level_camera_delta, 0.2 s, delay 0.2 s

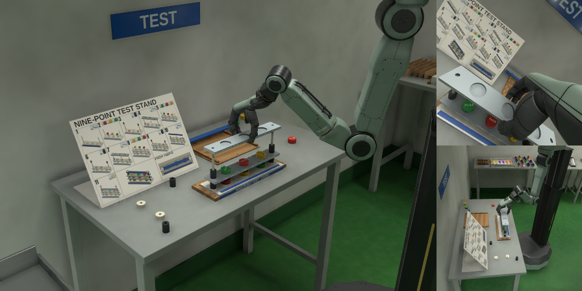R 94 690 1542, 0 100 0, -67 0 74, 50, tips 20 22 148, 31 91 150, 9 92 149, -13 51 67. Base. Camera 863, 0 43 90, 100 0 0

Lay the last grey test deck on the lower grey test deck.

R501506499500500499485t503531492i498483496m499485496r500500500 B500500500
